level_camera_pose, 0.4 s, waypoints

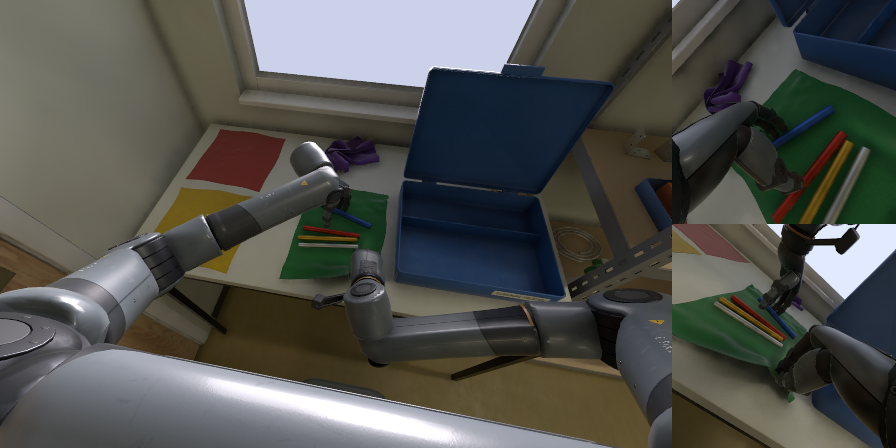R 55 643 286, 2 99 17, 14 -17 97, 0, tips 15 42 123, 24 49 124, 6 50 126, -13 47 121. L -3 644 468, -7 96 -28, -47 -28 -84, 70, tips 17 -3 124, 28 -90 125, 6 -91 125, -16 -90 121. Base. Head 10 56. Camera 1476, 0 83 56, 100 0 0
R514661322502599517514483597000t500500500i500500500m500500500r500500500 L499661367493596472453472416070t500500500i500500500m500500500r500500500 B500500500 E500500

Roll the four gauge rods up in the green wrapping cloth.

Rt505526488i499483492m500490495 L500661364495596471457472414071
